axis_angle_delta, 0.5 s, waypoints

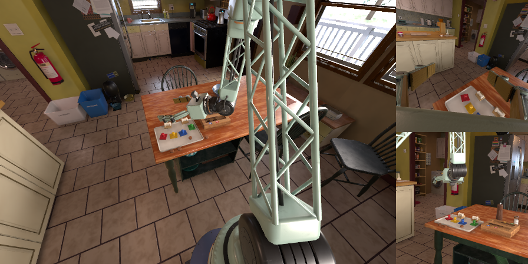R 738 91 343, 63 71 -33, 74 -67 -1, 163. Camera 55 180 838, 65 -26 -71, -37 -93 0

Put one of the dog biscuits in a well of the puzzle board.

position: 0.7 -3.5 -5.0; rotation: -0.56 0.39 0.73 18.6; gripper: 8.0
